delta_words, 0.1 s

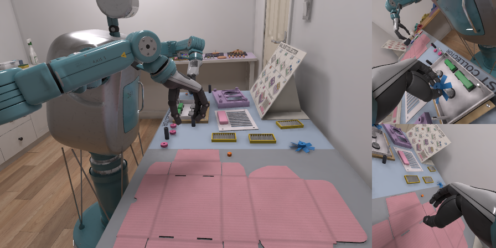R -11 252 641, 0 100 0, 92 0 40, 36, tips 16 21 125, 24 72 125, 6 72 125. L 13 324 1167, 0 100 0, 11 0 99, 15, tips 14 -30 124, 24 -59 125, 6 -61 125. Base. Camera 418, -2 39 92, 100 6 0

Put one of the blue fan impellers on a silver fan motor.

R right 0 close 1t500500500i500500500m500500500 L down 20 near 1 tipaway 0 close 15t502489497i499504499m500506497 B500500500
